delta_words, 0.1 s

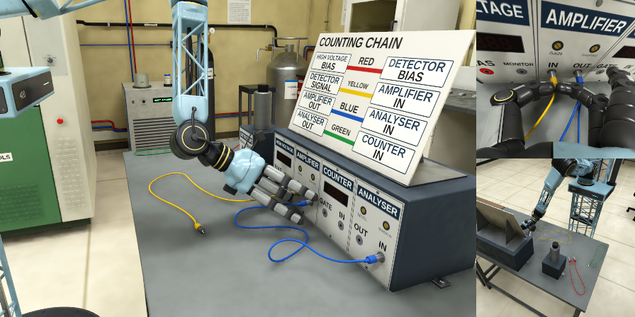R 124 364 770, 84 53 11, 21 -13 -97, 0, tips 0 -14 156, 30 100 174, 0 10 160, -30 100 174. Camera 418, 0 33 94, 100 0 0

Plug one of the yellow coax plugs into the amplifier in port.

R right 8 away 5 tipaway 0t500510495i500500500m500481488r500500500
